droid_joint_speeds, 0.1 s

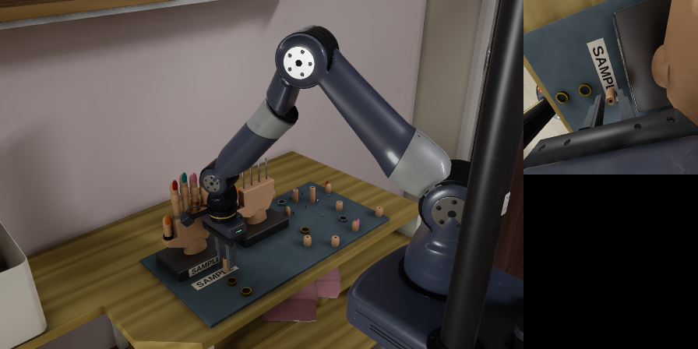R joints -27 55 84 0 41 -63, 486 217 43, 0 0 -100, 100 1 0, 26. Torso joints 550. Base. Camera -308 746 745, 69 -56 -45, -64 -77 -3

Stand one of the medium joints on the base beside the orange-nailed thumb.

[0.00, 0.01, 0.00, 0.00, -0.01, 0.00, 0.76, 0.000, 0.000, 0.000, 0.00]
